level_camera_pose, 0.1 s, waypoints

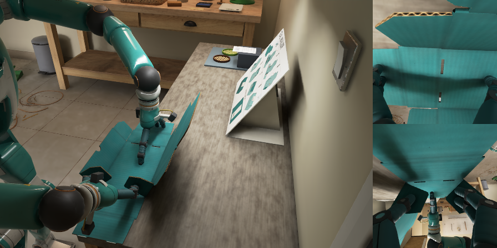R -163 536 501, 16 60 79, -98 0 20, 78, tips 0 -48 145, 12 47 146, -12 47 146. L -99 583 728, 1 100 1, -22 1 -98, 126, tips 0 98 129, 12 -97 132, -12 -97 132. Base. Camera 1383, 1 57 82, 100 -2 0
R459634375516560579402500520078t500500500i500500500m500500500 L475646432501600501478501402126t500500500i500500500m500500500 B500500500

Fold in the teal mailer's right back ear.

R460634379517560578402500522077t500501500i500499500 L475650432500600500477500403126t500491507i500507505m500509506 B501500500
